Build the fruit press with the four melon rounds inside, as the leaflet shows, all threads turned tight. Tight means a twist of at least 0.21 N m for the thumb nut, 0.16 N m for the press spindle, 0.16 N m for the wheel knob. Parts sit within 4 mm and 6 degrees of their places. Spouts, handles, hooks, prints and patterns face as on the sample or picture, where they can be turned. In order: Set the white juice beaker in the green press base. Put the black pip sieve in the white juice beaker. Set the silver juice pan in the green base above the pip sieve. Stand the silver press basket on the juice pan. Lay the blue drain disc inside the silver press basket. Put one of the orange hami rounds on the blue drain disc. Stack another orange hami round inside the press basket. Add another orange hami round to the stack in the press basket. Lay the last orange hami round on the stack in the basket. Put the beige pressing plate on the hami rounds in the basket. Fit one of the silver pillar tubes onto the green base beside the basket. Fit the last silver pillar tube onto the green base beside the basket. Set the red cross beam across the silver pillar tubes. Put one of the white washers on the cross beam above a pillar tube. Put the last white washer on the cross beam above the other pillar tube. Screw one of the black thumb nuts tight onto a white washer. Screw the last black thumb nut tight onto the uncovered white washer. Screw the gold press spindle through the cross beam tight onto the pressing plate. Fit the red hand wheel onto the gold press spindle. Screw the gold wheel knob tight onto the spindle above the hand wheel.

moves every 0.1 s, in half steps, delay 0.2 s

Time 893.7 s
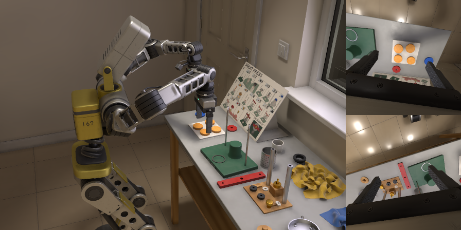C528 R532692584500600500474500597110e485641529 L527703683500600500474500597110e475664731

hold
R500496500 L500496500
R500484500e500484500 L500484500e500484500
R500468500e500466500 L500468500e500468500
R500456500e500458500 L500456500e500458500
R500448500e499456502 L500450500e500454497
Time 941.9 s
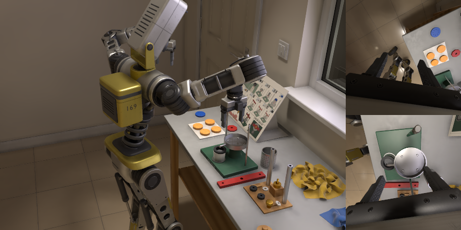C528 R566718638500600500581500559088e574626573 L480688738500600500597500475070e415656736

R500500500 B500500555
B500500542
B500500526
L503500500 B500500510
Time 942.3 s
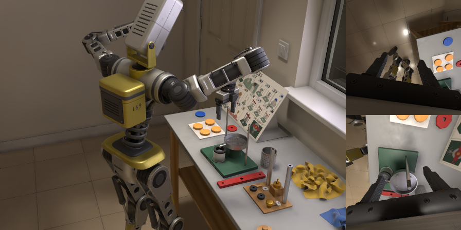C528 R562718652500600500571501570088e579626592 L462688739500600500599500489070e395656726

R502500497
L503500500
R500500500
hold
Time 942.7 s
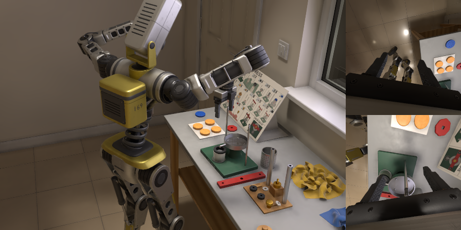C528 R562718653500600500570501571088e579626594 L461688739500600500600500490070e394656725

hold
hold
R501498498
R511492491500506500500
R524486480500514500500
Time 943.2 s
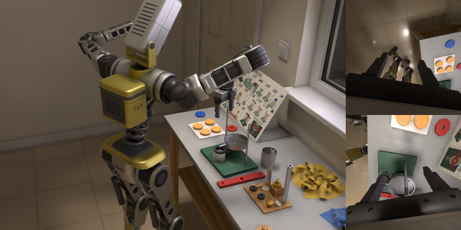C528 R562718654500600500570500571088e579626594 L461688739500600500600500490070e394656725

R546490464500522500500
R563498450500526500500
R574506442500528500500
R576512439500528500500
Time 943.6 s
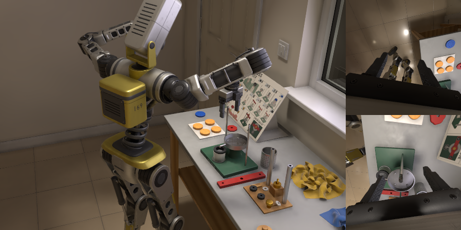C528 R573716645499600500582500558088e580627583 L461688739500600500600500490070e394656725

R576514439498528499500
R576516439498528499500e500538436
R576520442498530499500
R575526441500530500500
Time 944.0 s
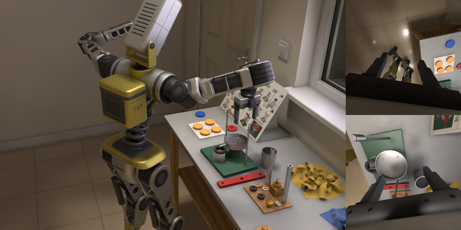C528 R588719633499600500591501541088e580634567 L461688739500600500600500490070e394656725

R573536444501530498500
R566546449498532499500
R553558457498532499500
R539564469498530499500
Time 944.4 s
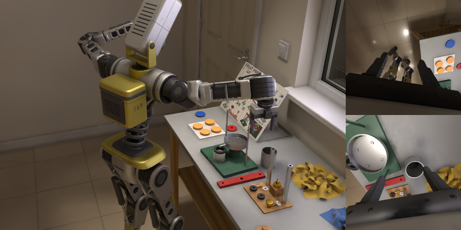C528 R604727621499600500598501518088e580642559 L461688739500600500600500490070e394656725

R522556484501522498500
R509538494501514498500
R501520498
hold
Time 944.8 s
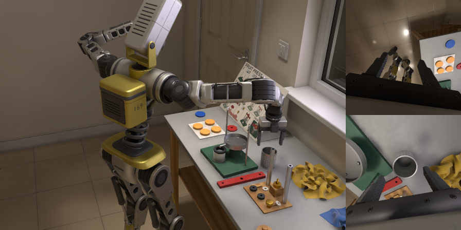C528 R609738616500600500600500501088e582645561 L461688739500600500600500490070e394656725

hold
hold
R503514502
R506530505
R506540505
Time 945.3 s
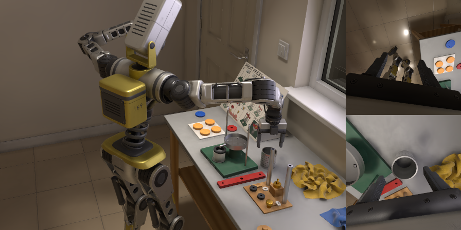C528 R610740616500600500600500500088e582645563 L461688739500600500600500490070e394656725

R502542504
R499538502e509502531
R500532500
R501518498
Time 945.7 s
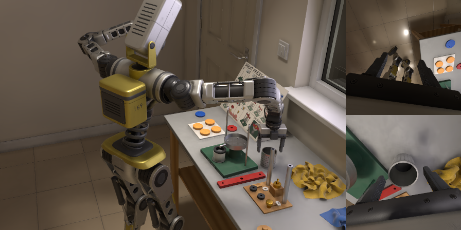C528 R610748617500600500600500501088e584647569 L461688739500600500600500490070e394656725

hold
hold
R499498502500500500475
hold
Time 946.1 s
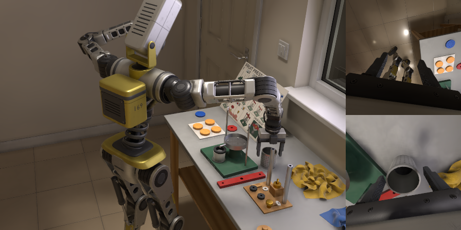C528 R610752617500600500600500501088e585647571 L461688739500600500600500490070e394656725

R500500500
hold
hold
R500500500500500500494
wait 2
R500480500500498500500
R500456500500494500500
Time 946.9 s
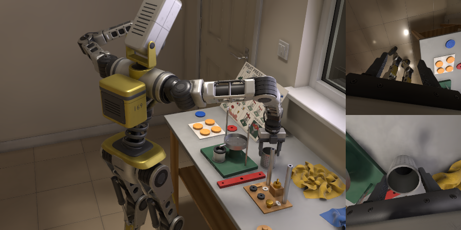C528 R610751617500600500600500501068e585647571 L461688739500600500600500490070e394656725

R496428502500486500500
R490408503500478500500
R480400508500470500500
R466404513499466502500
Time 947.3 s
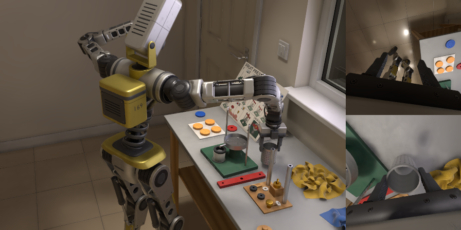C528 R610740617500600501600500508068e582642563 L461688739500600500600500490070e394656725

R446416520499466502500
R427430526500466500500
R413454531500468500500
R405476535500470500500e498478513
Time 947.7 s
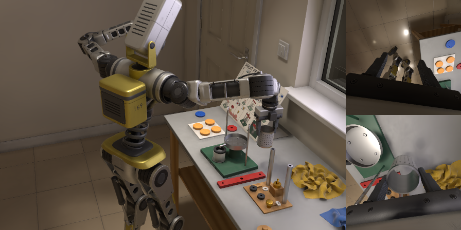C528 R598718621500600500593500536068e577637557 L461688739500600500600500490070e394656725

R405496535500470500500e503480527
R413510531499472502500
R440524521500478503500
R471530513502484501500
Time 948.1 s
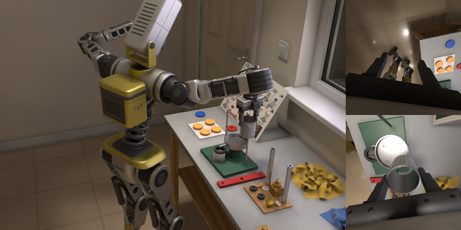C528 R580716628501600500584499554068e578632563 L461688739500600500600500490070e394656725

R489520505502492501500
hold
R500500500
hold
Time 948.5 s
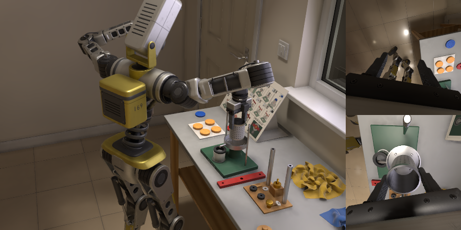C528 R574720630500600500578500562068e579632566 L461688739500600500600500490070e394656725

hold
hold
R502512501
R502526501
R502530501
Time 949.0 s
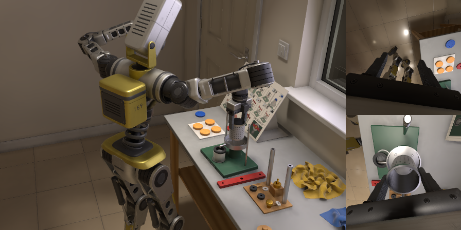C528 R574722630500600500578500562068e579632567 L461688739500600500600500490070e394656725

R500528500
R500524500
R500518500
R500508500
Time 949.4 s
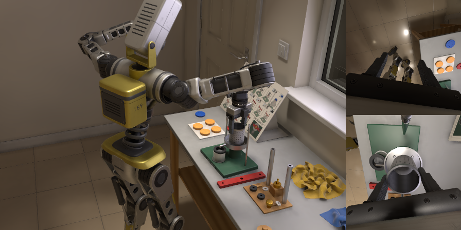C528 R574728630500600500578500562068e581633570 L461688739500600500600500490070e394656725

hold
hold
R500500500500500500513
hold
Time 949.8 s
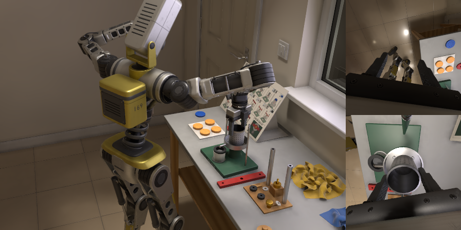C528 R574729630500600500578500562068e581634571 L461688739500600500600500490070e394656725

hold
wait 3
R500484500
R500466500
R501452498
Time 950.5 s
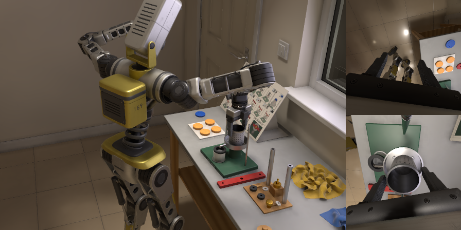C528 R574728630500600500578500562081e580633570 L461688739500600500600500490070e394656725

R506442499
R516430499
R527420497
R532416496
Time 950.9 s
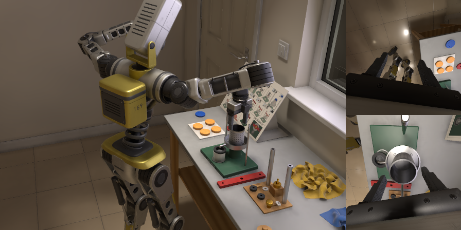C528 R576715630500600501578500562081e577630564 L461688739500600500600500490070e394656725

R534416497
R534420497
R532428496498500499500e492490494
R526446499
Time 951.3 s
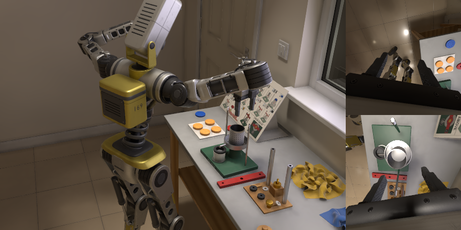C528 R582699629499600501578500562081e574628559 L461688739500600500600500490070e394656725

R516466499
R507484500
R503496500
hold
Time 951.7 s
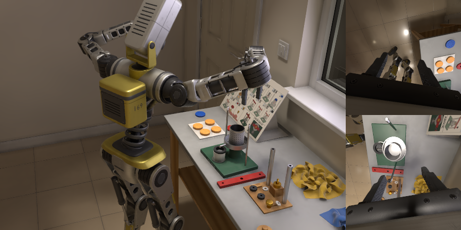C528 R587688629500600500578500562081e573626558 L461688739500600500600500490070e394656725

hold
R500500500 B500500496
B500500487
B500500473
R501500498 L503500500 B500500459
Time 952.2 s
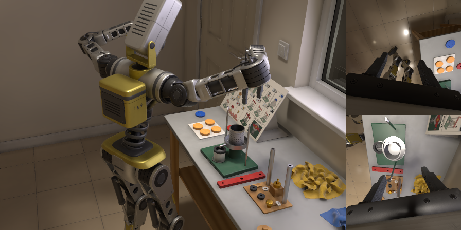C528 R587688627500600500579500561081e572626557 L463688739500600500599500489070e396656727

B500500447
B500500438
R500500497 L501500498 B500500432
B500500428
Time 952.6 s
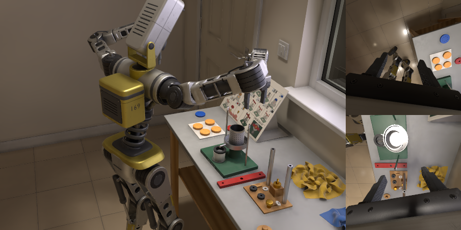C528 R588688611500600500586500550081e562626541 L479688738500600500597500476070e414656736

B500500428
B500500432
B500500438
B500500447
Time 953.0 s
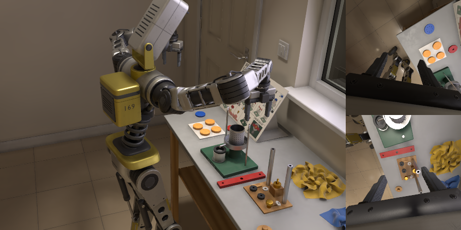C528 R584688583500600500595500530081e543626521 L506688731500600500590500456070e442656743

B500500458
R500500503 L499500502 B500500471
B500500486
R500500503 L498500503
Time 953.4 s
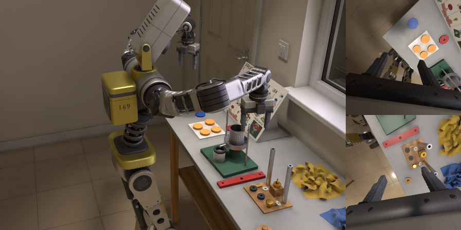C528 R578688565500600500599500515081e530626511 L524688723500600500581500442070e459656745

hold
hold
hold
L502502501500500500506
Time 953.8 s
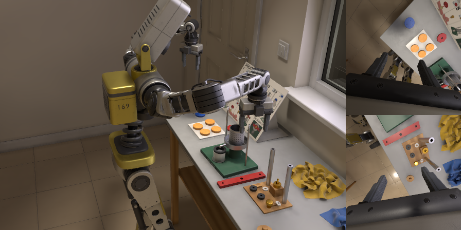C528 R578688565500600500599500514081e530626511 L524688723500600500581500442070e459656745

L506512505500496500500
L512526511500490500500
L518550516500488500500
L523574519500486500500
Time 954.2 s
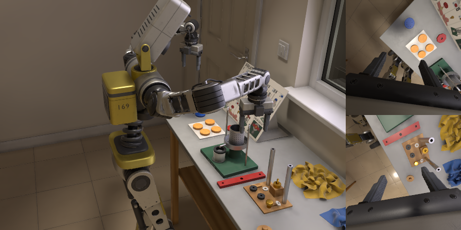C528 R578688564500600500599500514081e530626511 L525690724500600500582500443076e460657745

L525588520500486500500
L526594521500486500500
L526596521501486498500
L525596520501488498500
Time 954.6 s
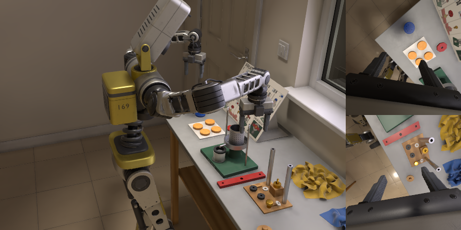C528 R578688565500600500599500514081e530626511 L530706728499600500588500452076e461662745

L525596520500488500500
L525596520500486500500
L525596520501486498500e526524494
L523594519501488498500e529520494
